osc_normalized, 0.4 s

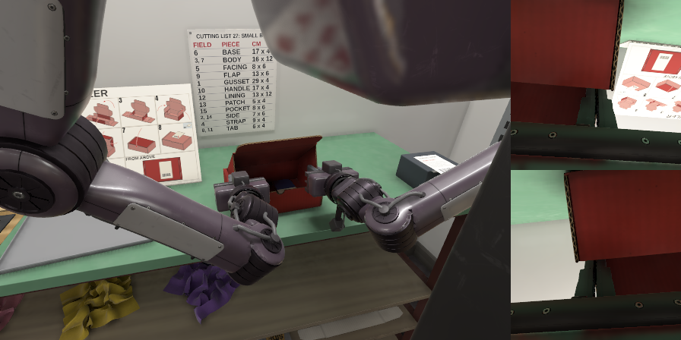R 426 -104 93, 98 -1 -20, 1 100 1, 2. L 427 105 94, 98 0 -19, -1 100 -1, 2. Base. Camera -144 192 434, 85 -21 -48, -24 -97 0

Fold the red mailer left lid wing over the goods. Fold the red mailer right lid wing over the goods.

[0.000, 0.000, 0.000, 0.000, 0.000, 0.000, 1.00, -0.001, -0.002, -0.003, 0.008, -0.009, -0.002, -0.12, 0.000, 0.000, 0.000]
